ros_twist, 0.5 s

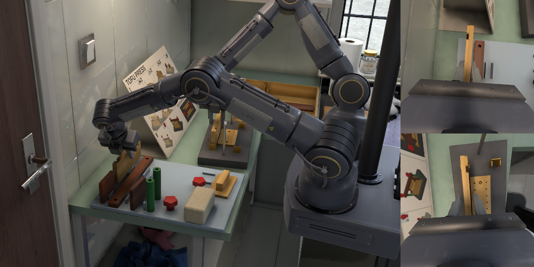R 480 -197 896, 6 -32 -95, -98 -21 1, 29. L 664 101 874, 6 -55 -83, -99 -11 0, 14. Base. Camera 2 1231 1598, 32 -84 -45, -93 -37 3

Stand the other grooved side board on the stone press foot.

right_twist: {linear: {x: -0.065, y: -0.069, z: 0.159}, angular: {x: 0.09, y: -0.31, z: -0.30}}
right_gripper: {position: 0.029}
left_twist: {linear: {x: -0.038, y: -0.037, z: 0.204}, angular: {x: 0.00, y: 0.00, z: 0.03}}
left_gripper: {position: 0.010}
cmd_vel: {linear: {x: 0.000, y: 0.000}, angular: {z: 0.000}}
